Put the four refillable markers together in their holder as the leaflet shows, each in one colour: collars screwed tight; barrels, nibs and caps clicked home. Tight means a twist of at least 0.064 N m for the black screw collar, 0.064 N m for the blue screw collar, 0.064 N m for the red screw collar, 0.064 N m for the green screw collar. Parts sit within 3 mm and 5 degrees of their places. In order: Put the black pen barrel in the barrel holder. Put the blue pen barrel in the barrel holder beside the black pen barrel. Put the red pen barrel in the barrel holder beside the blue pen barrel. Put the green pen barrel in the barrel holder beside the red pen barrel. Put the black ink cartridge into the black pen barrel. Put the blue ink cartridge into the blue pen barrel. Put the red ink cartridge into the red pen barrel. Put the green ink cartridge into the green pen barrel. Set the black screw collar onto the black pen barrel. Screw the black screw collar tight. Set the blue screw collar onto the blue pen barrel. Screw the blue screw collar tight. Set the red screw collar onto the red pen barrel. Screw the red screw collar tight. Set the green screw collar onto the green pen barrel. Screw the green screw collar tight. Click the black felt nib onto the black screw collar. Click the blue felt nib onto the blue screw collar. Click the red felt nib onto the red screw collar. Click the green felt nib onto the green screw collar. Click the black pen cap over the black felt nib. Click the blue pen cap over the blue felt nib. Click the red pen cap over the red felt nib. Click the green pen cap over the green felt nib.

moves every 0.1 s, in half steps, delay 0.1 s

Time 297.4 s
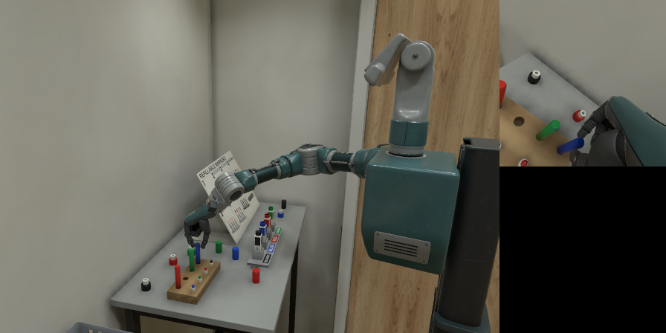C515 R458626501500600500403500525006t515531625i515561626m507543574r490540566l479539560e553566538

Rt500501500i500497499
Rt501506498i501493497l500500499
Rt501512496i502488495m500500497r500500497l500500498
Rt502516495i503485495l501500497
R501496497m500500497r500500497
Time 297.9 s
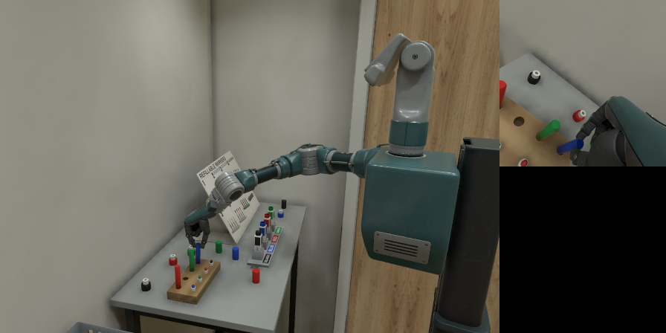C515 R458626501500600500403500525003t515532624i516557626m507543572r490540564l479539558e553566538

R501474497i502485495m500500497r500500497l501501497e498484501
R504452500m500500497r500500497e504470507
R527440514m500500497r500500497l500500498
R551442530m500500497r500500497l500500498
R571448543
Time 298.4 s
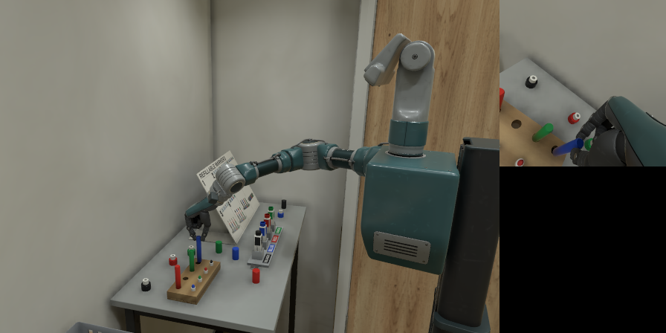C515 R463615504500600501403500525003t515532624i516557626m507543567r490540560l479539554e558560542

R581458549m500500497r500501498l500501498
R587466550
R585466551e594478534
R585464551m500501498r499501499l500501499
R585464551502500499500
